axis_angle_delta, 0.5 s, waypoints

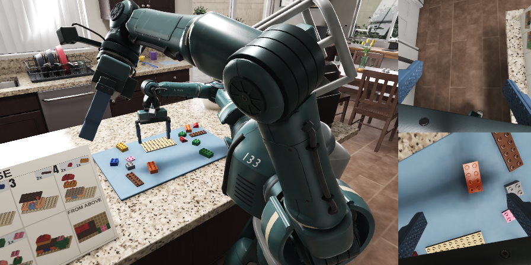R 354 -437 146, -1 12 -99, 96 28 3, 110. L 433 96 451, 39 49 -78, 28 -87 -41, 110. Base. Camera 300 500 646, -13 -88 -46, -99 14 1

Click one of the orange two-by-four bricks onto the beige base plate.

right position: 2.3 3.0 -1.8; rotation: -0.99 -0.01 -0.17 6.5
